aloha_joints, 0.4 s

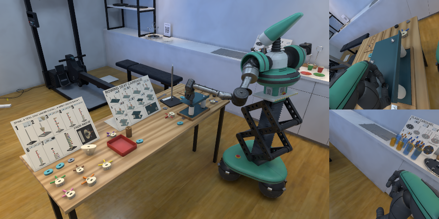R joints 116 78 -118 116 -134 63 -71, 546 -363 170, 27 22 -94, 64 -77 1, 34, tips 16 13 110, 15 80 110, 6 44 74, -10 40 66, -21 39 60. L joints -43 45 68 95 100 -87 -73, 235 585 123, -1 0 -100, -79 62 0, 2, tips 17 -35 107, 18 -60 108, 6 -43 74, -10 -40 66, -21 -39 59. Torso joints 213. Base. Camera -1009 1512 940, 76 -43 -49, -49 -87 1
[-0.750, 0.787, 1.181, 1.662, 1.749, -1.526, -1.267, 0.02, 0.017, -0.035, 0.107, 0.018, -0.060, 0.108, 0.006, -0.043, 0.074, -0.010, -0.040, 0.066, -0.021, -0.039, 0.059, 2.017, 1.364, -2.062, 2.016, -2.340, 1.093, -1.241, 0.35, 0.016, 0.013, 0.110, 0.015, 0.080, 0.110, 0.006, 0.044, 0.074, -0.010, 0.040, 0.066, -0.021, 0.039, 0.060, 0.213, 0.000, 0.000, 0.000]

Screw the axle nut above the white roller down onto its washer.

[-0.701, 1.030, 1.032, 1.441, 1.842, -1.819, -1.829, 0.00, 0.020, -0.051, 0.097, 0.021, -0.046, 0.098, 0.006, -0.043, 0.070, -0.010, -0.040, 0.062, -0.020, -0.040, 0.056, 2.017, 1.365, -2.063, 2.016, -2.340, 1.092, -1.242, 0.35, 0.016, 0.013, 0.110, 0.015, 0.080, 0.110, 0.006, 0.044, 0.075, -0.010, 0.040, 0.065, -0.021, 0.039, 0.059, 0.213, 0.000, 0.000, 0.000]
